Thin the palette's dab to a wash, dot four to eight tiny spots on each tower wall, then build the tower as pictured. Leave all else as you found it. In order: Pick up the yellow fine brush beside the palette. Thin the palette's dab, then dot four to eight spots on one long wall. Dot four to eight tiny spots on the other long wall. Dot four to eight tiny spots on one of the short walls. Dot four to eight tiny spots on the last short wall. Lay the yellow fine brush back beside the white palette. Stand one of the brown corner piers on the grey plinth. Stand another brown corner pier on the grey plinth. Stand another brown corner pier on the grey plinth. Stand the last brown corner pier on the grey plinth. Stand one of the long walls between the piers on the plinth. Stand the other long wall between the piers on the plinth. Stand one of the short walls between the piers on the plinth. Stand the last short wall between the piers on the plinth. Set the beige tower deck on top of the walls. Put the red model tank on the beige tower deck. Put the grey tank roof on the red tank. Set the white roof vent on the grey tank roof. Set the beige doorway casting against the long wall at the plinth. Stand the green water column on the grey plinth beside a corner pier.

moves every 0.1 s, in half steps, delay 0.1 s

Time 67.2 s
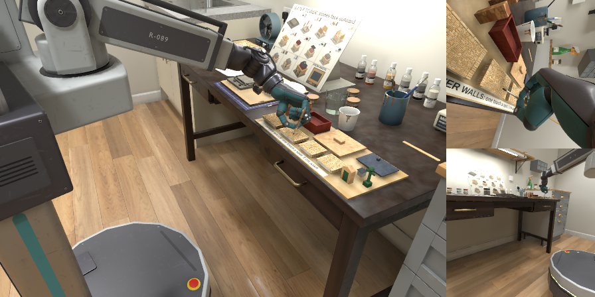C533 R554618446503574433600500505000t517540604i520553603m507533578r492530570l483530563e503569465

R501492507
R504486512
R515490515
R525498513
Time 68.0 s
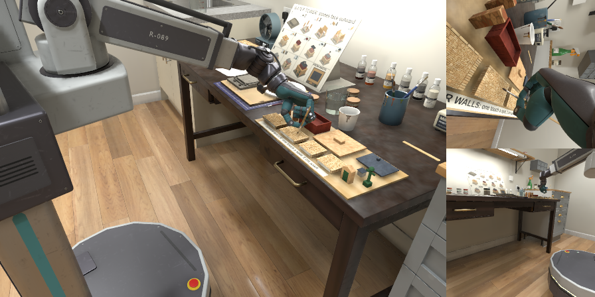C533 R557618448503574433600500505000t517540604i520553603m507533578r492530570l483530563e507569467

R501492507
R502486510
R505484493
R507484473
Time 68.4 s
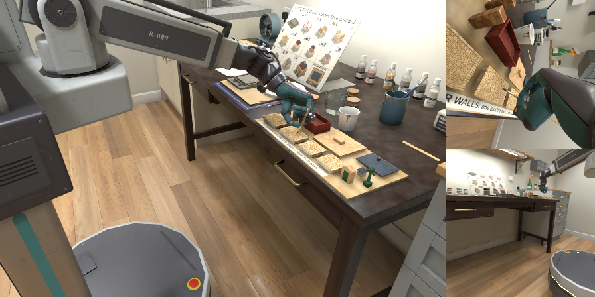C533 R557617448503574433600500505000t517540604i520553603m507533578r492530570l483530563e507568467

R510488450
R513492438
R514498441
R512502455
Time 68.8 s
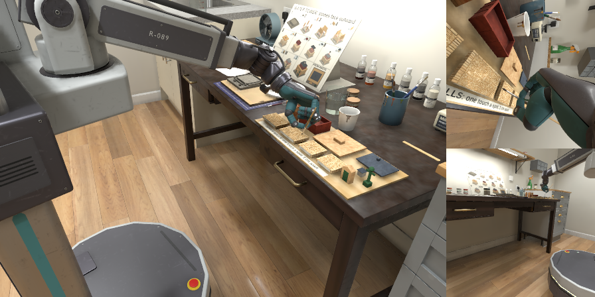C533 R559614439503574433600501505000t517540604i520553603m507533578r492530570l483530563e508566460

R506504476t501504497m500500499l501501500
R503502493t501503498
Rm500501500
hold
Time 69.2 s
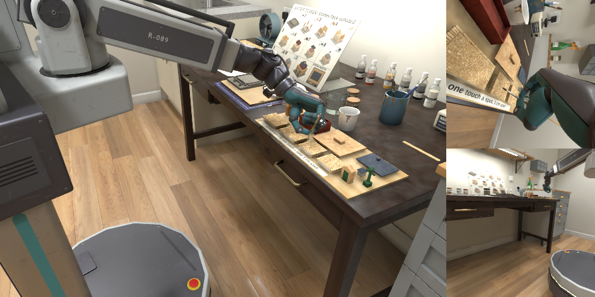C533 R560615433503574433600500505000t518540604i520553603m507533577r492530570l483531562e509566455

Rl500500501
hold
hold
R500508500
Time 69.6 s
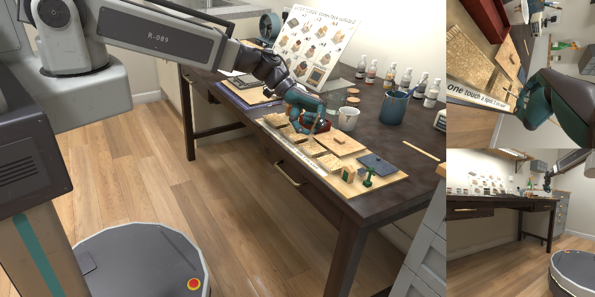C533 R561615433503574433600500505000t518540604i520553603m507534578r492530570l482531562e509566455

R498516499
R498518495
R499516491
R500510494
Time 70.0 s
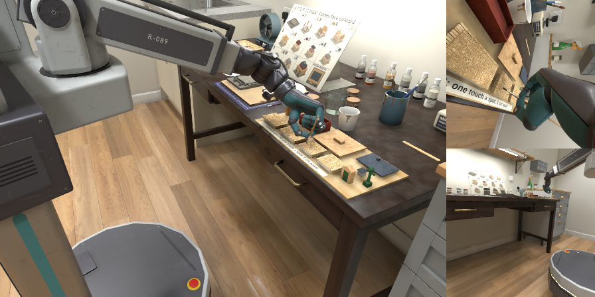C533 R560617433503574433600500505000t518540604i520553603m507534578r492530570l482531563e508568455

hold
hold
hold
hold
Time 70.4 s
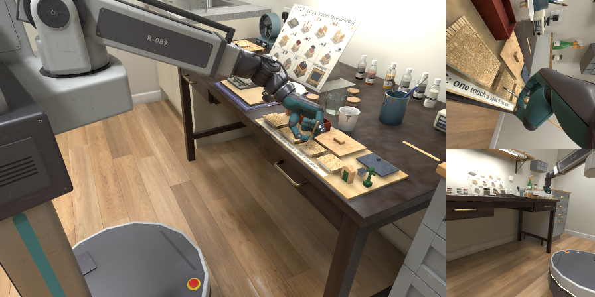C533 R560618432503574433600500505000t518540604i520553603m507534578r492530570l482531563e508569454

R503492508
R505486513501500498500
R515488517
R522498514
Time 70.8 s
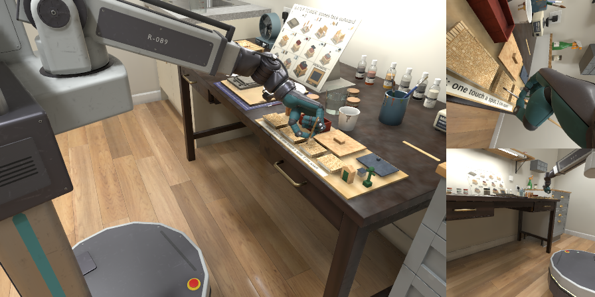C533 R560617433504574433600500505000t518540604i520553603m507534578r492530570l482531563e509568455

R518508503
R508514492
R499512491
R499504497
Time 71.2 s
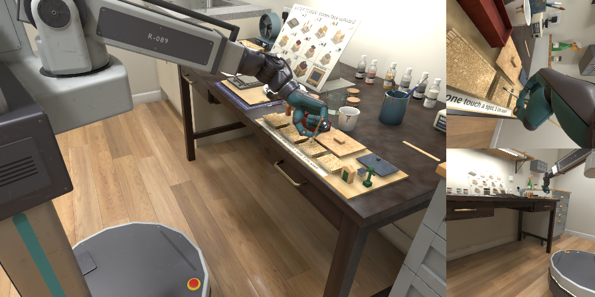C533 R563618434504574433600500505000t518540604i520553603m507534578r492530570l482531563e511569456

R502494505
R504486510
R508490497
R511498483
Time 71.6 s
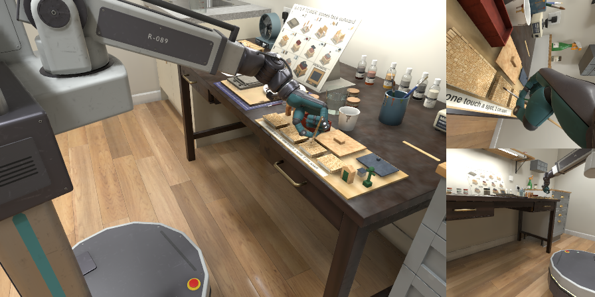C533 R563617434504574433600499505000t518540604i520553603m507534578r492530570l482531563e511568456

R509508478
R503514482
hold
hold
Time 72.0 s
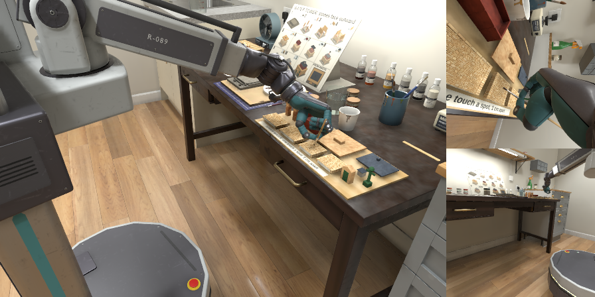C533 R565618430504575433600499505000t518540604i520553603m507534578r492530570l482531563e513569453

R501494507
R502486512
R491488505
R480496496
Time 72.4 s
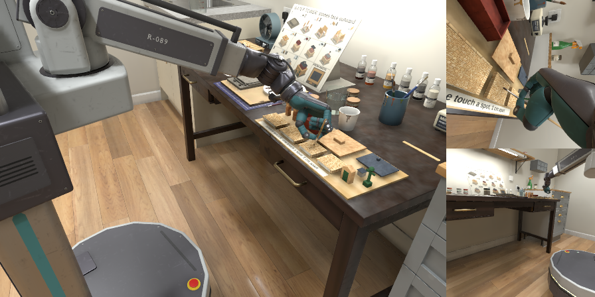C533 R565617431504575433600499505000t518540604i520553603m507534578r492530570l482531563e512568453

R483500493
hold
hold
hold
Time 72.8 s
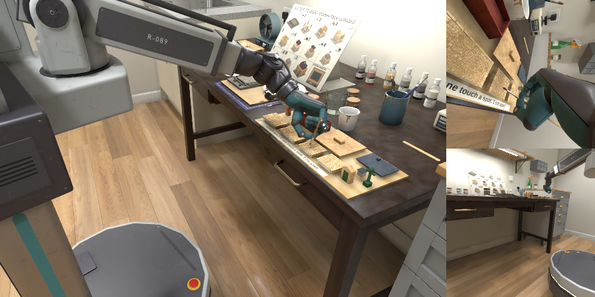C533 R562616430504575433600499505000t518540604i520553603m507534578r492530570l482531563e509567453

hold
R500510496
R498516488499500502500
R499512491
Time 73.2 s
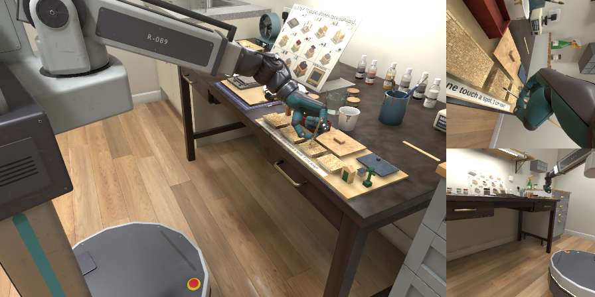C533 R562617430504574433600499505000t518540604i520553603m507534578r492530570l482531563e509568452

hold
R503492508
R504486510
R508488497
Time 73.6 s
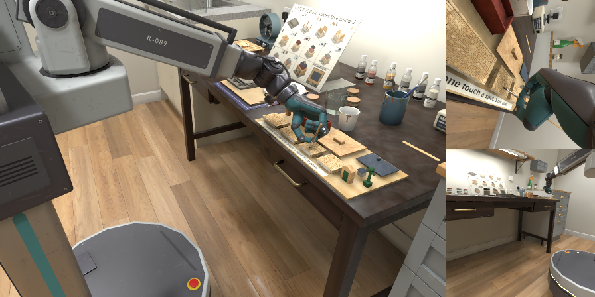C533 R561618429503574433600500505000t518540604i520553603m507534578r492530570l482531563e510569452

R510498480
R507508477
R502516484
R501512492
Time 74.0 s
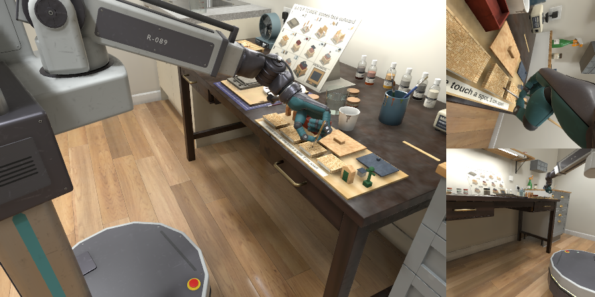C533 R563617426503574433600500505000t518540604i520553603m507534578r492530570l482531563e511568450

hold
R501492507
R505486513
R515488515
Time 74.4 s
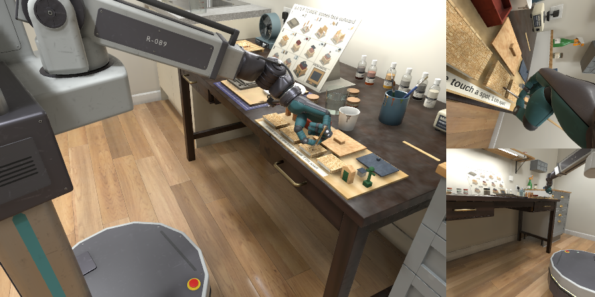C533 R563618426503574433600500505000t518540604i520553603m507534578r492530570l482531563e511569449

R522498514
R518508503
R507514494
R501512492
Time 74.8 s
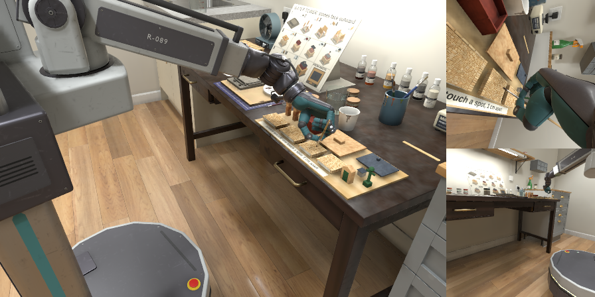C533 R566617428503574433600500505000t518540604i520553603m507534578r492530570l482531563e514568451

R501504498
R501492507
R502484510
R503482499
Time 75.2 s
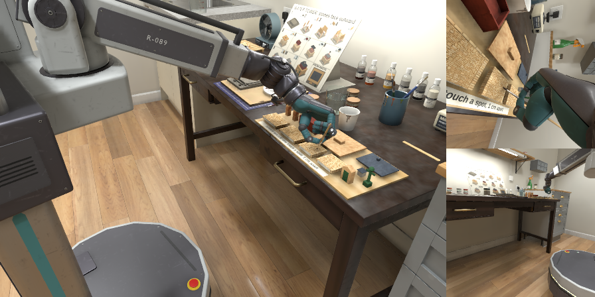C533 R566618427503574433600500505000t518540604i520553603m507534578r492530570l482531563e514569451

R506484481
R507488464
R507494453
R505500457
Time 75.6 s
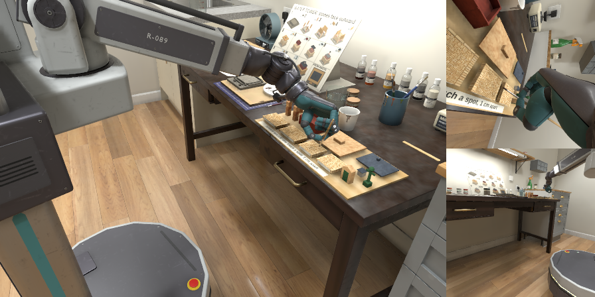C533 R567614424503574433600500505000t518540604i520553603m507534578r492530570l482531563e514566448

R505502467
R503502482
hold
hold
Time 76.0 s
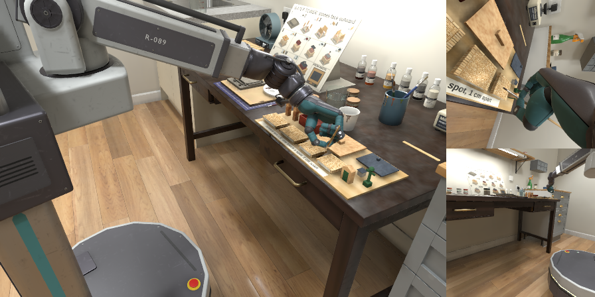C533 R568614417503574433600500505000t518540604i520553603m507534578r492530570l482531563e515566442

hold
hold
R502510501
R503518499
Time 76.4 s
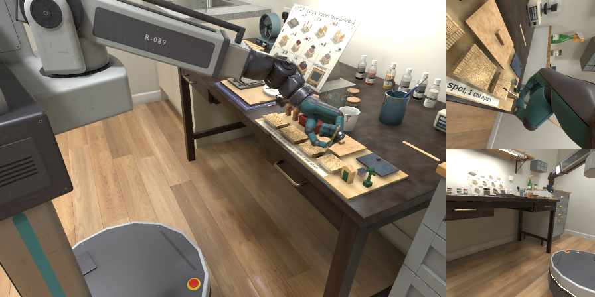C533 R568614416503574433600500505000t518540604i520553603m507534578r492530570l482531563e515566442

R502520494
R501516492
R500510494
hold
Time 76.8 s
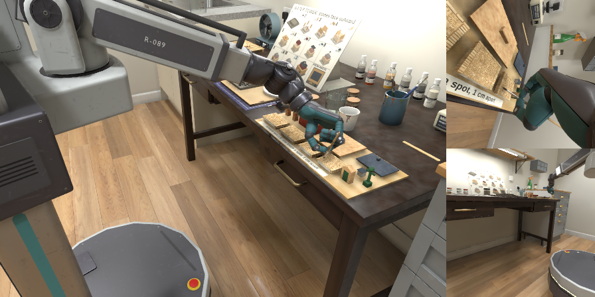C533 R568618415503574433600500505000t518540604i520553603m507534578r492530570l482531563e515569441

R500500500
hold
hold
hold
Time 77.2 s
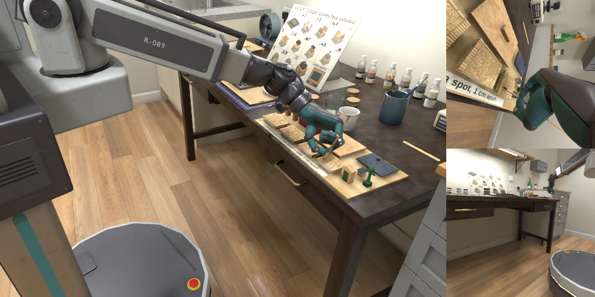C533 R568618415503574433600500505000t518540604i520553603m507534578r492530570l482531563e515569441

R503492508
R505486515
R515488517
R523498512
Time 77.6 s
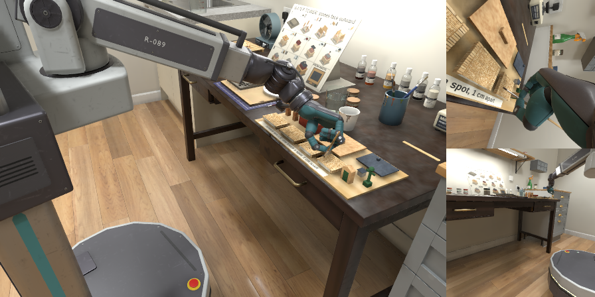C533 R568617416503574433600500505000t518540604i520553603m507534578r492530570l482531563e515568442

R518508503
R507514494
R501510492
R501504498
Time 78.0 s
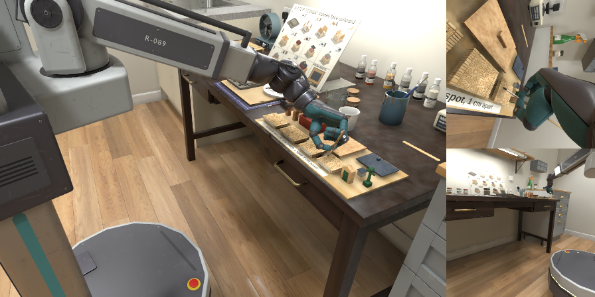C533 R571618417503574433600500505000t518540604i520553603m507534578r492530570l482531563e518569442

R501494507
R502486510
R508488497
R511496483
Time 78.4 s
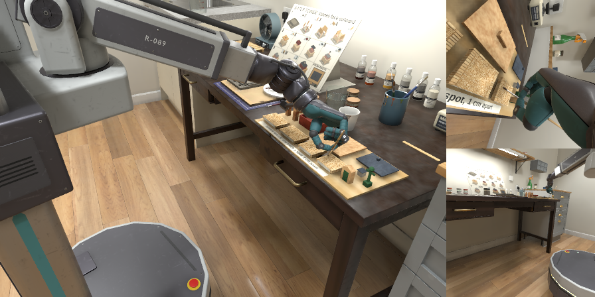C533 R571617417503574433600500505000t518540604i520553603m507534578r492530570l482531563e518568443

R509508478
R503516482t499503498
R499512491
hold
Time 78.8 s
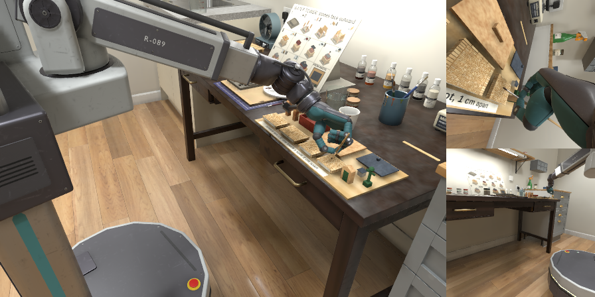C533 R573618414503574433600500505000t518540604i520553603m507534578r492530570l482531563e520569440

R501492507
R502486512
R491488505
R480496496
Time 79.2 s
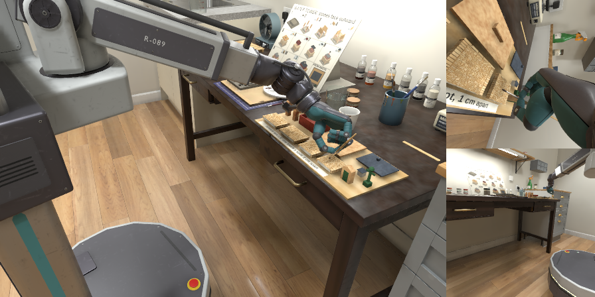C533 R572617414503574433600500505000t517540604i520553603m507534578r492530570l482531563e520568440

R483500493
hold
hold
hold
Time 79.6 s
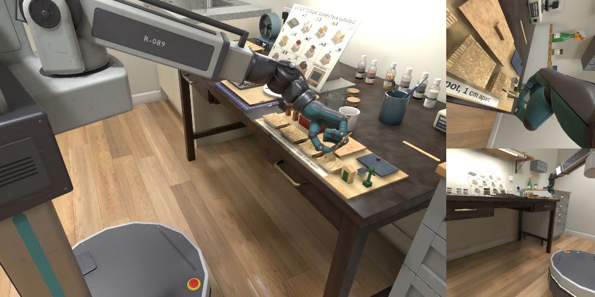C533 R569616413503574433600500505000t517540604i520553603m507534578r492530570l482531563e517568439

hold
R504504500
R508506497
R507510494
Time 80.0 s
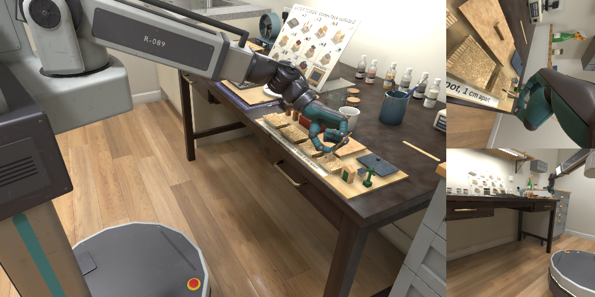C533 R570617413503574433600500505000t517540604i520553603m507534578r492530570l482531563e517568439

R503512493
R502508494
hold
R500494506
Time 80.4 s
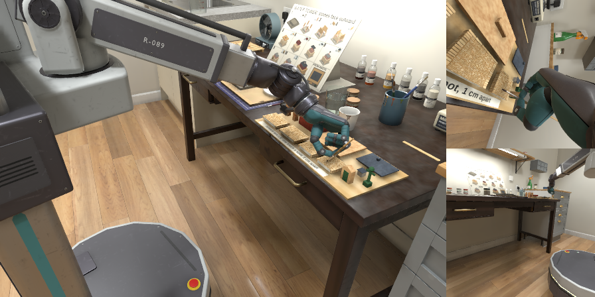C533 R571618412503574433600500505000t517540604i520553603m507534578r492530570l482531563e518570438

R501488509
R505488498
R511496483
R509508478
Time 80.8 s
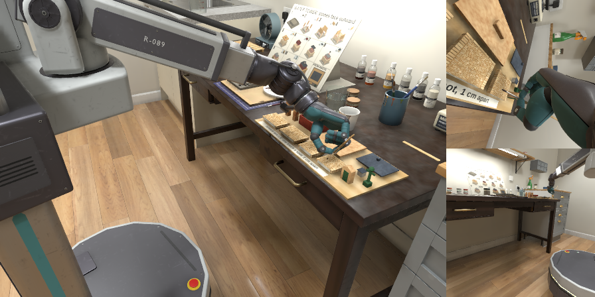C533 R571617412503574433600500505000t517540604i520553603m507534578r492530570l482531563e518568438

R505514483
R501510492
hold
R501494507
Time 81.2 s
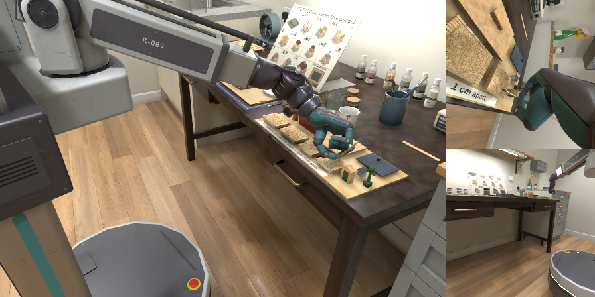C533 R572618409503574433600500505000t517540604i520553603m507534578r492530570l482531563e519570436

R503486514
R513488516
R522496514
R518500508
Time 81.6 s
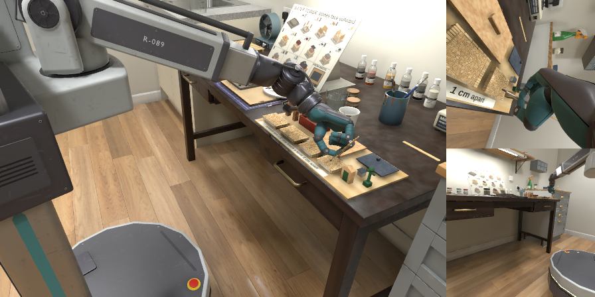C533 R573616411503574433600500505000t517540604i520553603m507534578r492530570l482531563e520568437

R509500504
hold
hold
hold
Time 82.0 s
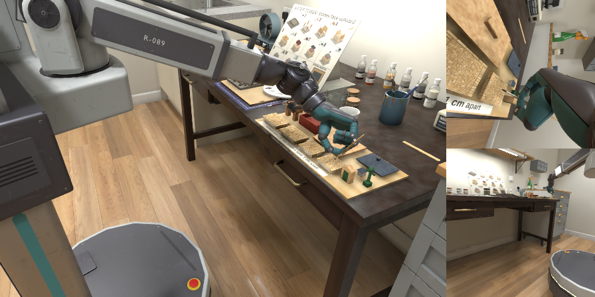C533 R575616412503574433600500505000t517540604i520553603m507534578r492530570l482531563e522568438

R500510494
R500516489
R501512492
R503502499
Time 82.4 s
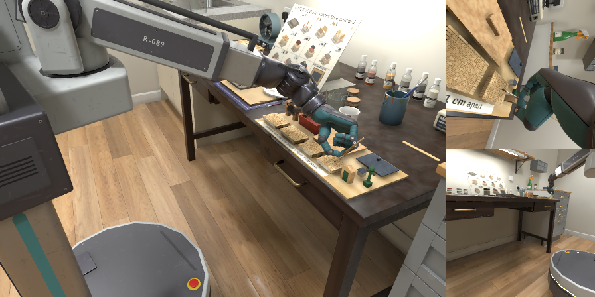C533 R575618410503574433600500505000t517540604i520553603m507534578r492530570l482531563e522570437

R501492507
R501486513
R509490521
R514498523
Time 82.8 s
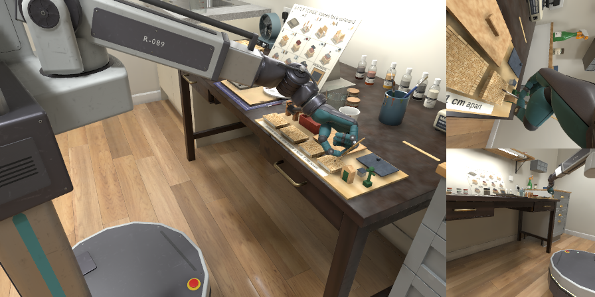C533 R575617411503574433600500505000t517540604i520553603m507534578r492530570l482531563e522569438

R512508512
R506514496
hold
hold
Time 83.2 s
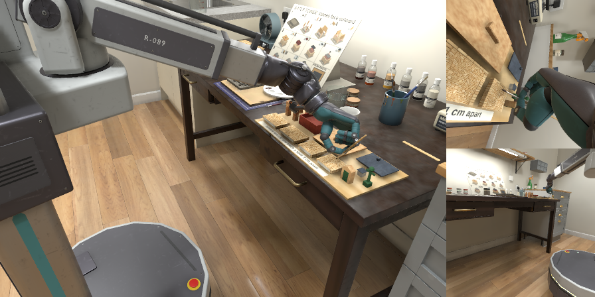C533 R577618413503574433600500505000t517540604i520553603m507534578r492530570l482531563e524570439

R501492507
R502486512
R500490511
hold
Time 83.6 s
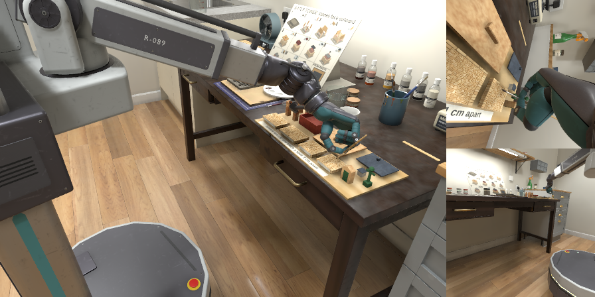C533 R577617414503574433600500505000t517540604i520553603m507534578r492530570l482531563e524569440

hold
hold
R500494504501502498500
R499488513503502499500
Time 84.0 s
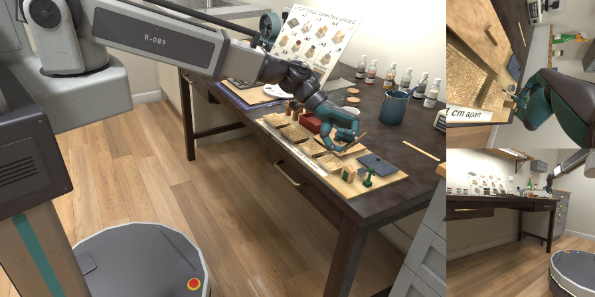C533 R577617415503574433600500505000t517540604i520553603m507534578r492530570l482531563e524568440

R497482533507504499500
R496482557512508498500
R492482586518512494500
R489486608524514495500
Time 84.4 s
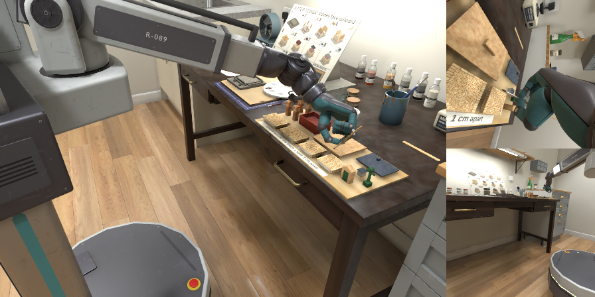C533 R576613421502578437600499502000t517540604i520553603m507534578r492530570l482531563e523565445

R486488622526514494500
R485490628528516495500t502503498i501497498
R486492633528516495500
R486492633529516493500t501504498m500499499r500500498l501500500
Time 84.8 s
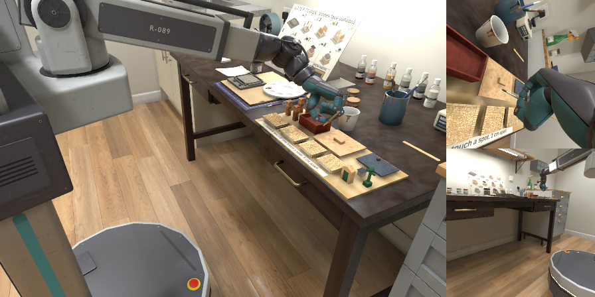C533 R573611446500587452599494490000t517540604i520553603m507534578r492530570l482531563e522560461

R486494633531516493500i500496497m500499498r500500497l501500499
R484496632531518493500t500505497m500499497r500500496l501500498
R485500630530518495500m500500497l501500498
R485504630528516495500m500500497r500500497
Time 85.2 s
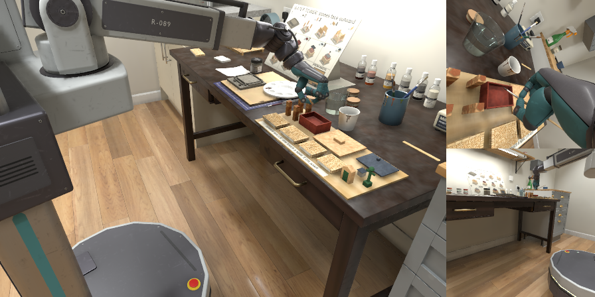C533 R569610474500596471597493477000t518539604i520553603m507533576r492530568l483531561e519557480

R486510631528516495500r500500497l501500499
R485516628531516493500
R485524630531516493500
R484528626528516495500
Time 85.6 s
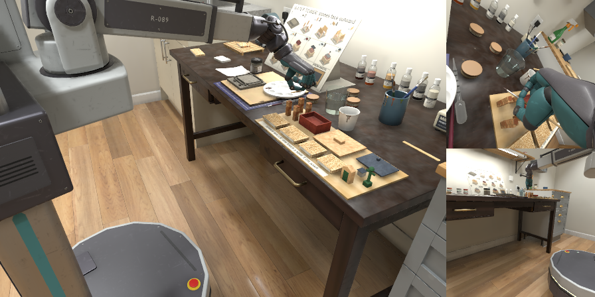C533 R565612502503600491593494464000t518540604i520553603m507533573r492530566l483531559e517558498

R486532622528514495500
R487536609526514494500
R490536587521510496500
R493532562514508497500
